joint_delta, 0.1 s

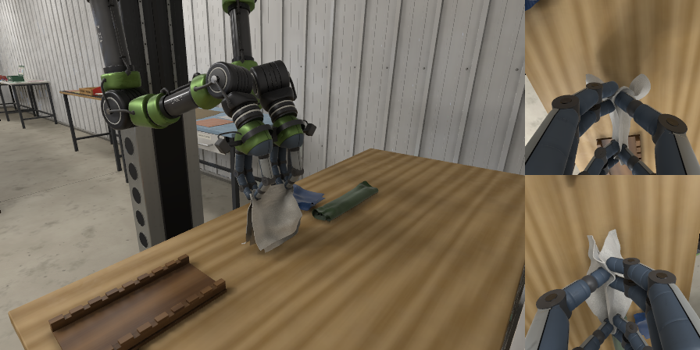R joints -12 -1 110 -11 -71 -164, 512 -149 1006, 0 0 -100, -100 7 0, 0, tips 0 -11 144, 12 2 144, -12 1 145. L joints -35 12 94 -13 -69 -160, 522 -57 1006, -1 0 -100, 97 -26 -1, 0, tips 0 11 144, 12 -2 147, -12 -3 146. Torso joints 788. Base. Camera 974 -609 1279, -65 68 -34, 73 69 -1

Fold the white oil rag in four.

R501501502499497499500t500526484i500481489m500479488 L501498506499501498500t500471483i500524485m500522487 B500500500
